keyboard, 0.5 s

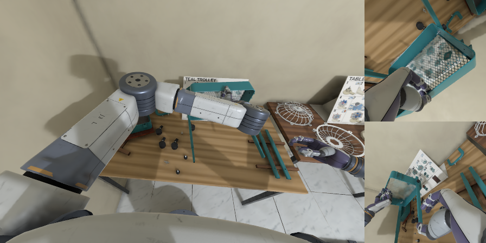R 449 420 236, -100 0 9, 8 35 93, 30, tips 15 24 124, 24 69 125, 6 69 125, -9 40 66, -22 39 60. L 186 308 443, 5 -25 97, 2 -97 -25, 0, tips 14 -39 124, 23 -51 126, 5 -51 124, -10 -43 56, -22 -42 51. Base. Head 5 49. Camera 680, 0 76 65, 100 0 0

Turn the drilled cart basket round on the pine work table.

L> d44 f65 s9 k3 e5 index -1 1 0 middle -1 0 0
